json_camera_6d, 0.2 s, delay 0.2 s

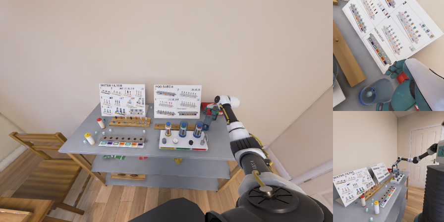R 327 40 855, 1 76 65, -43 -58 69, 66, tips 15 6 124, 24 87 126, 6 87 126, -10 42 57, -22 41 52. Base. Head -22 40. Camera 723, 0 -76 -65
{"arm": {"position": [0.327, 0.040, 0.855], "rotation": [-0.902, 0.283, -0.326, -0.431, -0.581, 0.690], "gripper": 0.066, "thumb": [0.015, 0.006, 0.124], "index": [0.024, 0.087, 0.126], "middle": [0.006, 0.087, 0.126], "ring": [-0.010, 0.042, 0.057], "little": [-0.022, 0.041, 0.052]}, "base": [0.000, 0.000, 0.000], "head": [-0.386, 0.698]}

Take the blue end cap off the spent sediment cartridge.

{"arm": {"position": [0.266, 0.009, 0.806], "rotation": [-0.906, 0.277, -0.321, -0.424, -0.583, 0.693], "gripper": 0.063, "thumb": [0.015, 0.008, 0.124], "index": [0.024, 0.086, 0.126], "middle": [0.006, 0.086, 0.126], "ring": [-0.010, 0.041, 0.064], "little": [-0.022, 0.040, 0.058]}, "base": [0.000, 0.000, 0.000], "head": [-0.387, 0.698]}
